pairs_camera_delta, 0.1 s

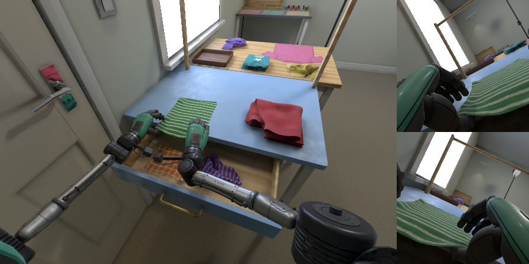R -21 0 692, -1 -7 100, 20 -98 -6, 30, tips 15 24 125, 21 70 125, 4 69 126, -12 69 122, -28 72 109. L -157 -34 735, 39 0 92, -14 99 6, 30, tips 15 -24 125, 21 -69 125, 4 -69 126, -12 -70 122, -28 -72 110. Base. Head 14 36. Camera 1277, -4 -72 -69

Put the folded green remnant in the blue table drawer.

R: position x=+1 y=-2 z=+3 grip=-8 thumb thumb_x=+0 thumb_y=+6 thumb_z=+0 index index_x=+0 index_y=-5 index_z=+0 middle middle_x=+0 middle_y=-6 middle_z=+0 ring ring_x=+0 ring_y=-6 ring_z=+0 little little_x=+0 little_y=-5 little_z=+0 | L: position x=+2 y=-2 z=+3 grip=-9 thumb thumb_x=+0 thumb_y=-7 thumb_z=+0 index index_x=+0 index_y=+5 index_z=+0 middle middle_x=+0 middle_y=+6 middle_z=+0 ring ring_x=+0 ring_y=+6 ring_z=+0 little little_x=+1 little_y=+5 little_z=+0 | base forward=+0 left=+0 turn_left=+0.0
